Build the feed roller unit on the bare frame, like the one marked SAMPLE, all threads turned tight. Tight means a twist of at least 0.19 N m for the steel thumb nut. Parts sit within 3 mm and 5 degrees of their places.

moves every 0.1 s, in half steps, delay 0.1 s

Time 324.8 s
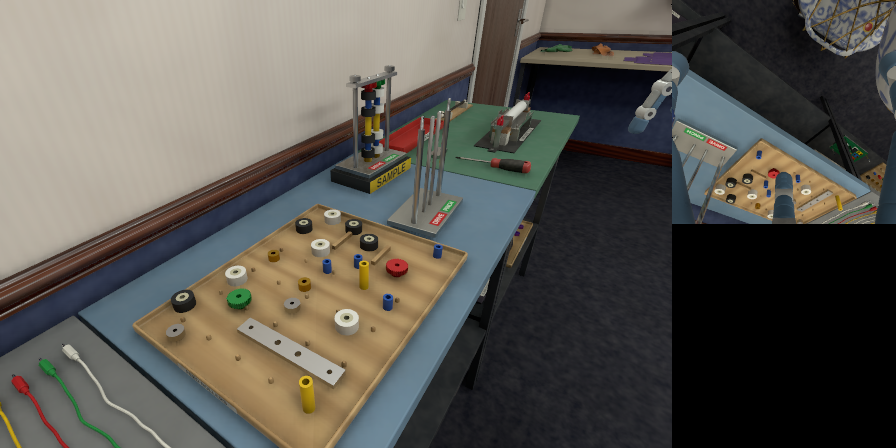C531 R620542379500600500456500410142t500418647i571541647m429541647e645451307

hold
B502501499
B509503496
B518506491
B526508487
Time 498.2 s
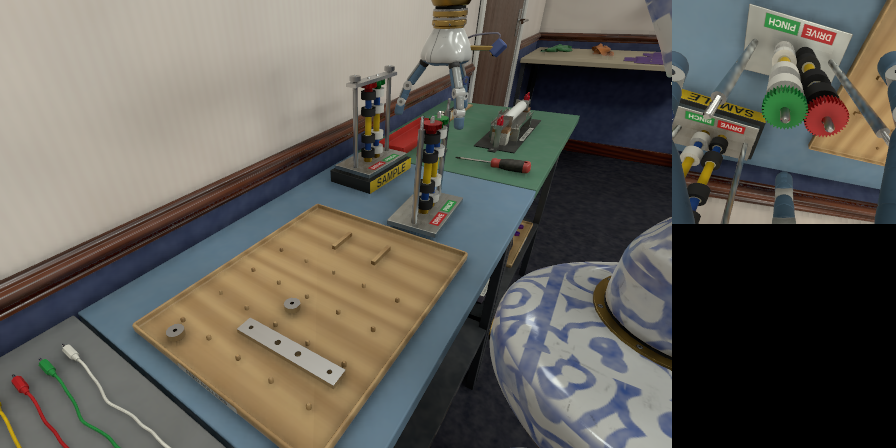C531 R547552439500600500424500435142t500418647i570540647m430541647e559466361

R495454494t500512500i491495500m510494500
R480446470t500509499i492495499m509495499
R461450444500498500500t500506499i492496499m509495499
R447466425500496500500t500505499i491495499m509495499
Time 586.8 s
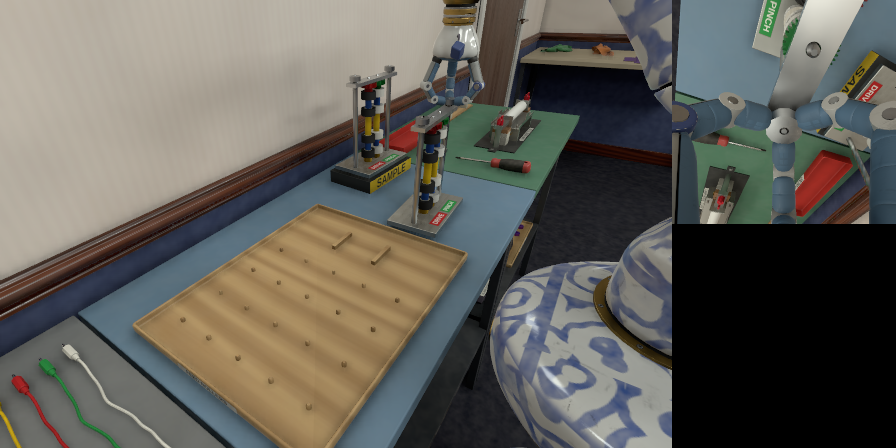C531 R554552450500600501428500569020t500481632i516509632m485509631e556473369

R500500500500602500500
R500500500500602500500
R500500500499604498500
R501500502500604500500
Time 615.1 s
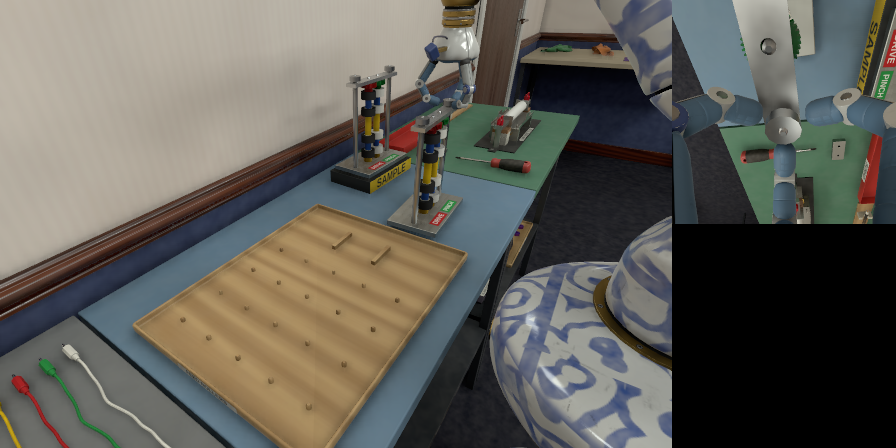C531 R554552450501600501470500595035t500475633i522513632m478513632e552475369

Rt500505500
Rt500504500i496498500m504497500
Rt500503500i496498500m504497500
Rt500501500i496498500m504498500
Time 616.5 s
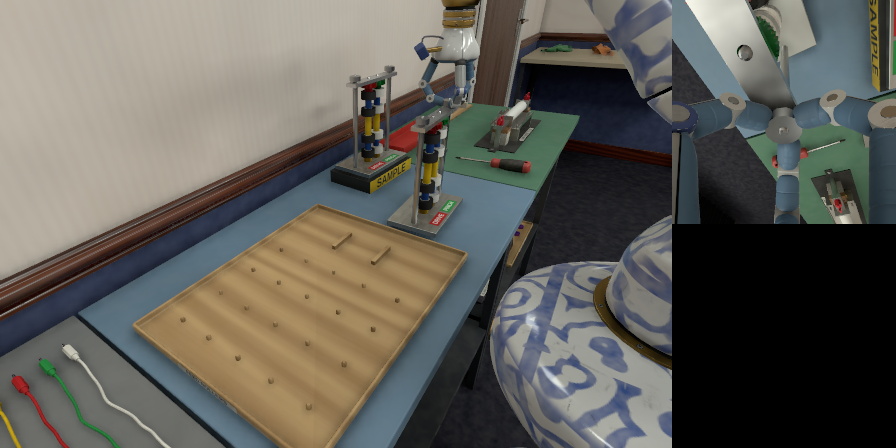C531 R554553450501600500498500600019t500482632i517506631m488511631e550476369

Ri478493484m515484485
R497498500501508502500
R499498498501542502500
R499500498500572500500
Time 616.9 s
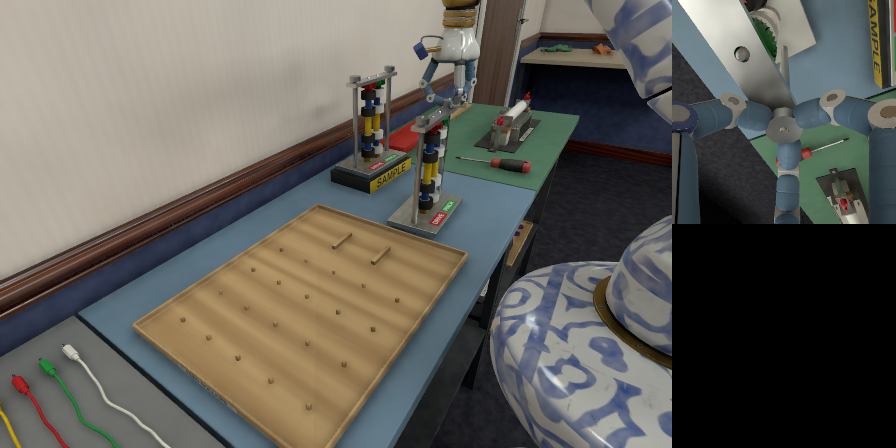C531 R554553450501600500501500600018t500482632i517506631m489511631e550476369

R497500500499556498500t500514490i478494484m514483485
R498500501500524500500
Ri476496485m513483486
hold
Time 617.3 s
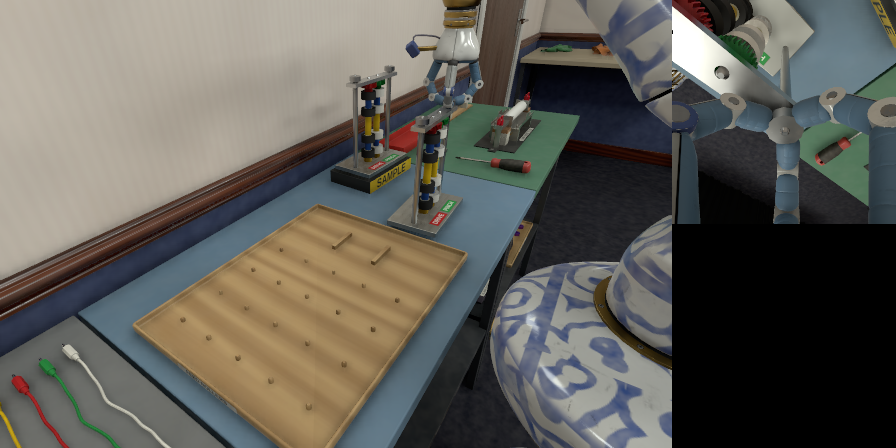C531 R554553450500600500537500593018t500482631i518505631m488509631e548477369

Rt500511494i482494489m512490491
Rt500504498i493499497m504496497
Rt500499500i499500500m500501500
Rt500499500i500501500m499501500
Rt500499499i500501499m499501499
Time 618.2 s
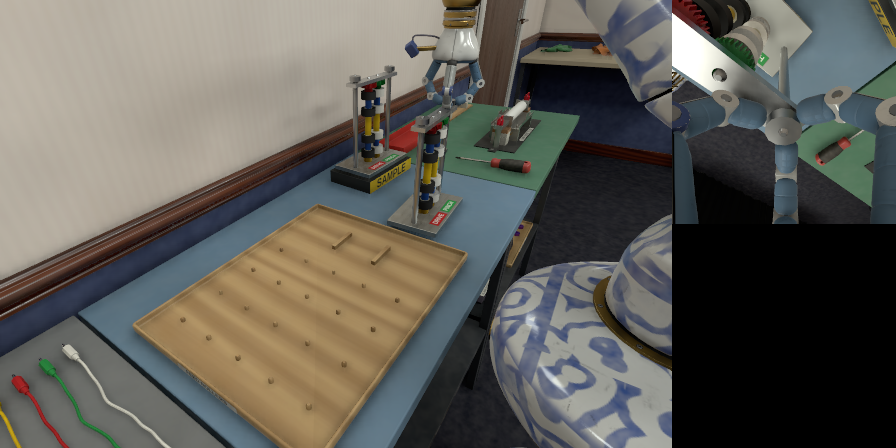C531 R554553450500600500538500593026t500477631i521507631m485511631e548477369

Ri505506501m492503501
R500496500t500499501
R499476498i500502500
R502458496500498500500
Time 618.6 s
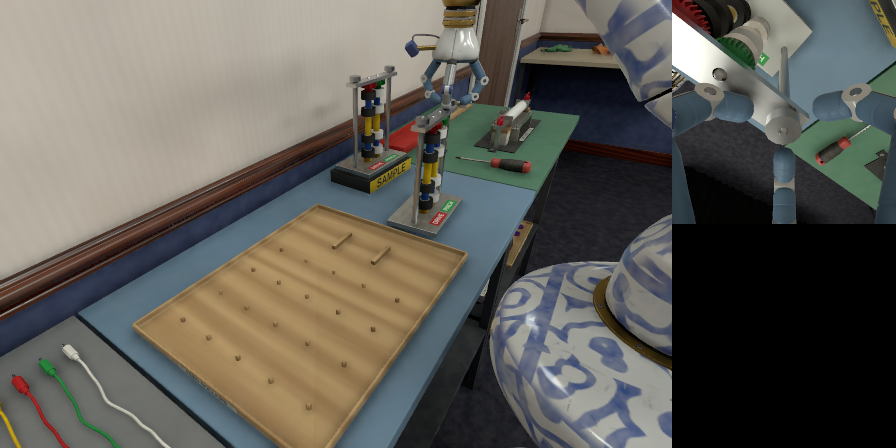C531 R554552450500600500538500593048t500468632i528515633m473516632e548477369

R505456484500486500500
R508462470500472500500
R508468460500466500500
R510474456500464500500e511466457
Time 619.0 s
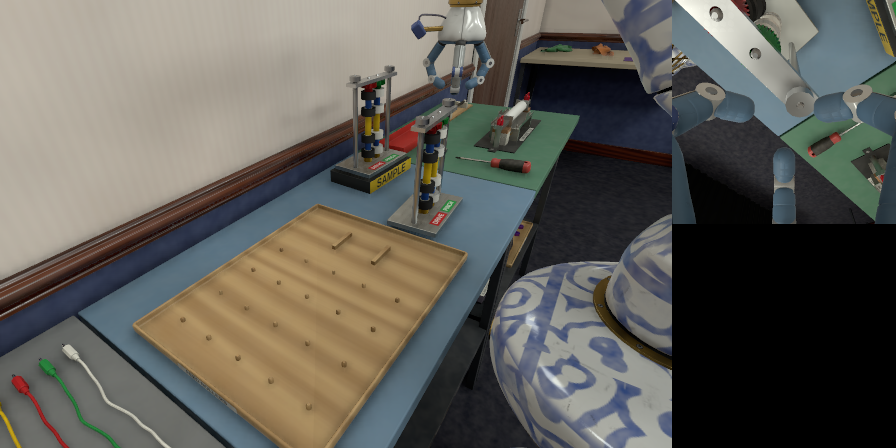C531 R555544447500600501528499596047t500468633i528516632m473516632e550473365

R511478455500464500500
R513480453499466498500
R512482452499466498500
R512482452497464500500
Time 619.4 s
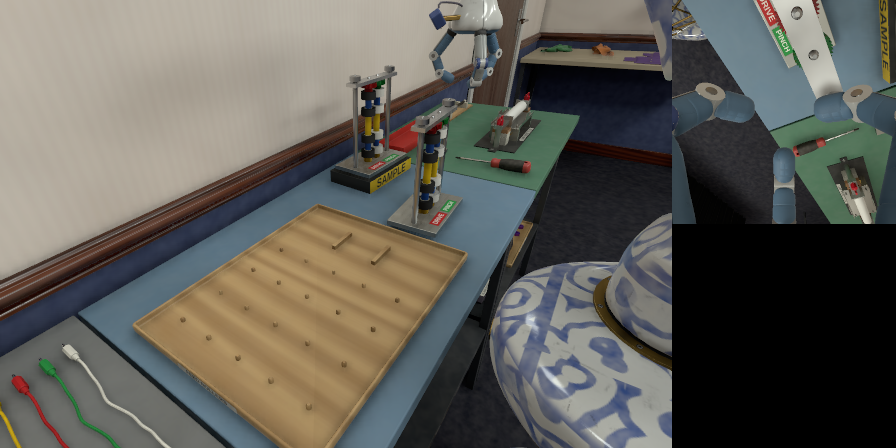C531 R557539435500600501498499600048t500468633i528516632m473516632e554465355

R510482453498464501500
R510484456500468500500
R510486460499478498500
R508490467499486498500
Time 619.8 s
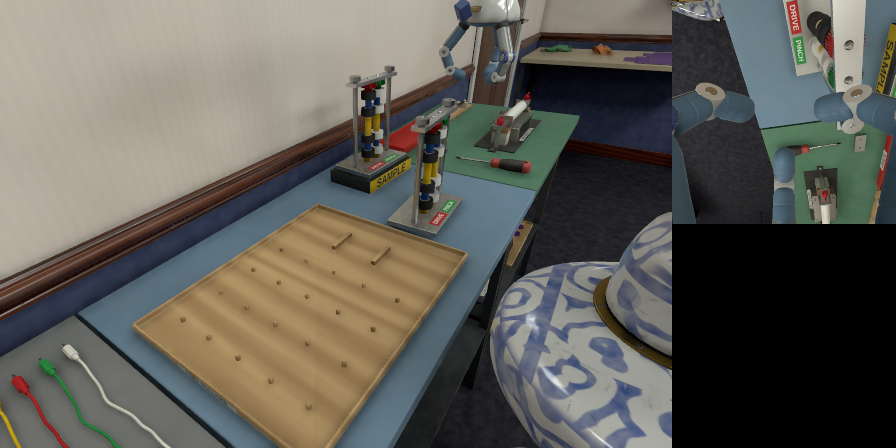C531 R559535425500600501473499596048t500468633i528516632m473516632e561458345

R504494482
hold
hold
hold
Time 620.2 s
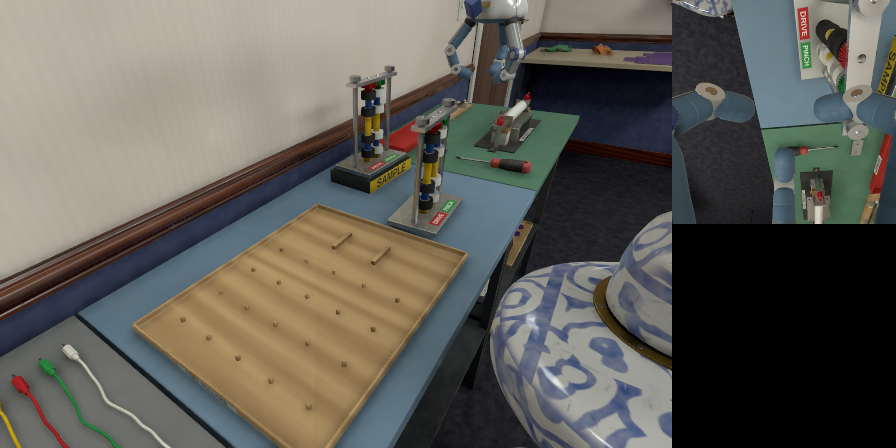C531 R560534422500600501469499595048t500468633i528516632m473516632e564456341

hold
hold
hold
hold
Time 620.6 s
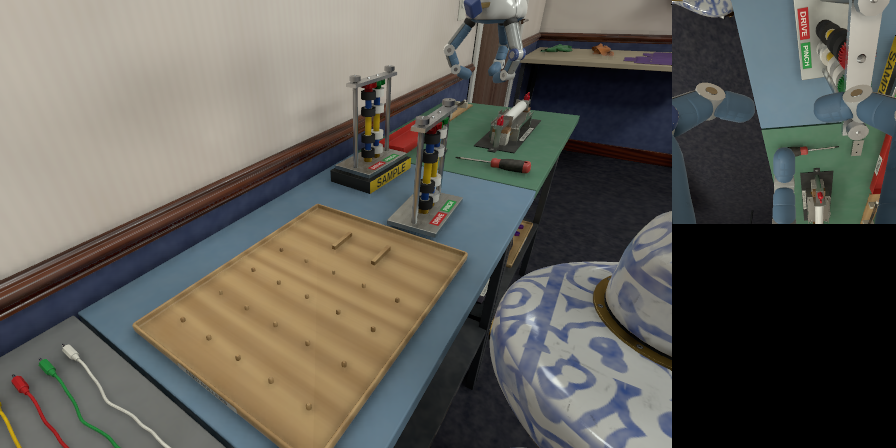C531 R560534422500600501470500595048t500468633i528516632m473516632e564456342

hold
hold
hold
hold
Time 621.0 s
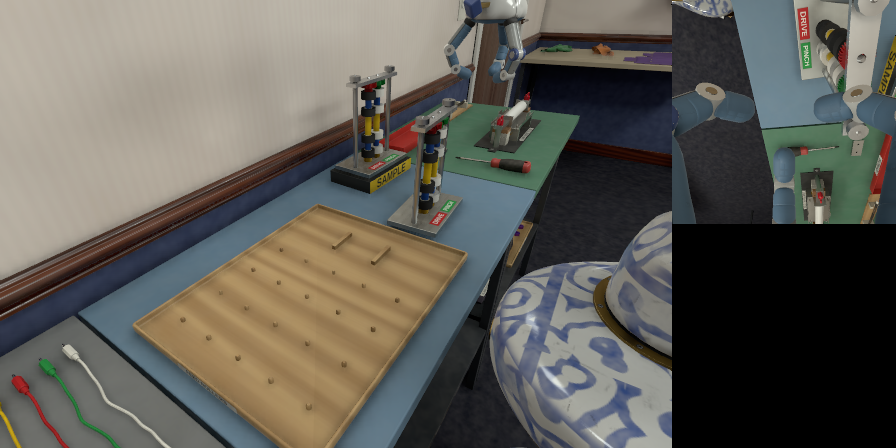C531 R560534422500600501470500595048t500468633i528516632m473516632e564456342

done
